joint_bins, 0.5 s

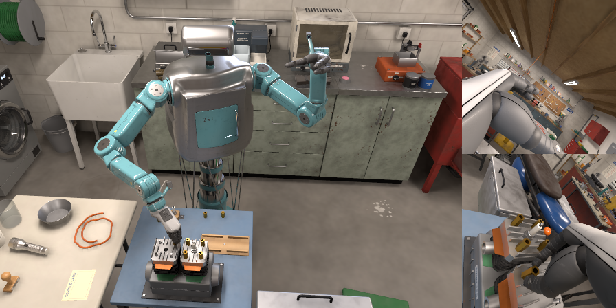R joints 51 53 -47 89 62 -58 6, 557 -320 987, 0 0 -100, 94 35 0, 8, tips 15 30 124, 16 63 125, 7 45 70. L joints 75 22 -5 108 56 -69 85, 512 152 1552, 27 -96 5, -92 -28 -27, 96, tips 15 12 123, 21 -106 124, 4 -106 125. Torso joints 392. Base. Camera 1383 -418 2015, -73 28 -62, 36 93 0

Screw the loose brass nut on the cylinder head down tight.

128 128 128 128 128 128 128 1 124 139 127 133 118 126 128 128 128 128 128 128 128 128 128 128 255 128 128 128 128 128 128 128 128 128 128 128 128 128
